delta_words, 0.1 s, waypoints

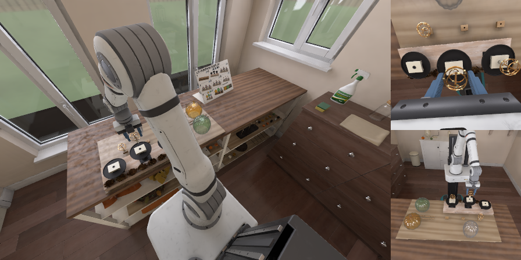R -321 550 433, -1 100 1, 85 0 52, 51. Base. Head -40 49. Camera 791, 0 76 66, 100 0 0

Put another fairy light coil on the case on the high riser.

R right 3 down 9 near 16 tipaway 0 close 12 B500500500 E504500
